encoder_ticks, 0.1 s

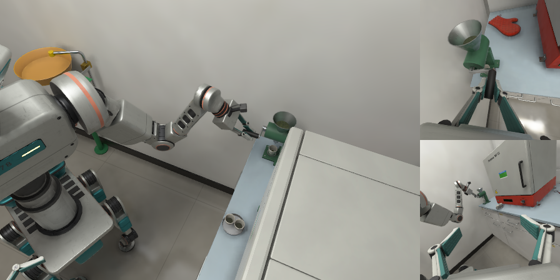R joints 21 31 -7 132 -109 76 -49, 466 -88 204, 21 96 -17, 96 -24 -15, 144. L joints 28 31 39 120 133 144 -80, 486 709 159, 47 47 -75, 32 -88 -36, 20. Torso joints 197. Camera 839 61 1024, -40 47 -79, 72 69 4
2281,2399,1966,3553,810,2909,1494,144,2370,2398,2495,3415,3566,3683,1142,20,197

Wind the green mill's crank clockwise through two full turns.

2284,2398,1964,3553,807,2908,1497,144,2364,2282,2563,3381,3616,3511,1152,14,197
